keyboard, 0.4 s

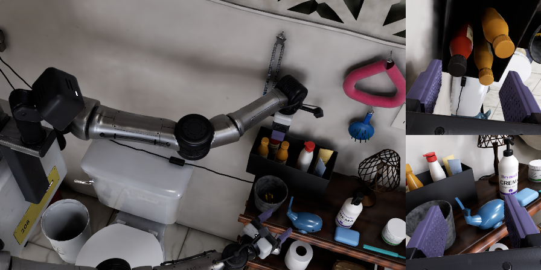R 279 1281 636, 77 0 64, 64 0 -77, 68. L 307 1226 948, 0 100 0, -31 0 -95, 70. Base. Camera 2281, 4 80 59, 100 -5 0

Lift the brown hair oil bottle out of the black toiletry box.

L> a8 f18 w12 i2 x21
